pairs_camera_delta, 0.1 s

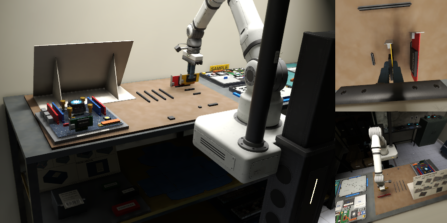R 114 -179 1692, -8 90 43, -50 -40 76, 8. Base. Camera 1430, 6 -92 -39

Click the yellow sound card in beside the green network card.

position x=-19 y=+0 z=-29 rotation rx=-0.1 ry=+0.0 rz=+0.0 grip=-7 | base forward=+0 left=+0 turn_left=+0.0
